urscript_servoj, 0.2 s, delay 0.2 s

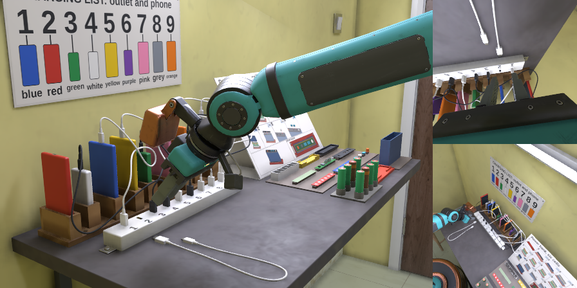R joints -30 -12 121 -14 32 20, 588 274 100, 60 21 -77, -32 95 0, 30. Base. Camera -55 752 384, 71 -67 -23, -69 -73 -1
servoj([-0.5274, -0.2109, 2.1170, -0.2362, 0.5659, 0.3544])
rq_move(186)
set_base([0.000, 0.000, 0.0000])

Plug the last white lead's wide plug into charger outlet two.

servoj([-0.5652, -0.1842, 2.1695, -0.4663, 0.5458, 0.7013])
